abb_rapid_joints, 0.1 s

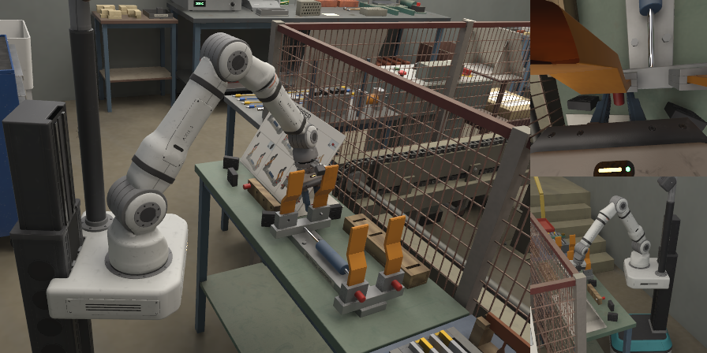R joints -33 30 109 -24 36 119, 541 242 896, 25 -13 -96, -90 -39 -18, 26. Torso joints 461. Base. Camera 236 -1028 1657, 10 88 -46, 99 -7 9
MoveAbsJ [-32.5,29.5,108.6,-24.3,36.3,119.4], vmax, fine, tool0;
g_MoveTo 26.3;
Set_torso [461.1];
Set_base [0.0,0.0,0.0];

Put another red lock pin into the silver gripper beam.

g_MoveTo 32.5;
Set_base [-0.2,0.0,0.0];
